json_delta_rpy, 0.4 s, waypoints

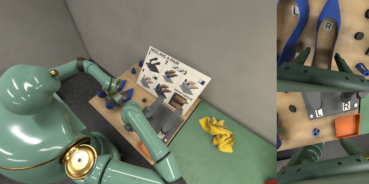R 334 -248 935, -3 0 -100, 1 -100 0, 110. L 404 -21 851, 3 -1 -100, 0 -100 1, 81. Base. Camera 215 -406 1622, 38 36 -85, 67 -74 -1

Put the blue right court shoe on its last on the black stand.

{"right": {"position": {"x": -0.2, "y": 0.1, "z": 0.0}}, "left": {"position": {"x": -0.5, "y": 0.3, "z": -0.3}, "rotation": {"roll": 0.0, "pitch": -0.1, "yaw": 0.0}, "grip": 0.42}}
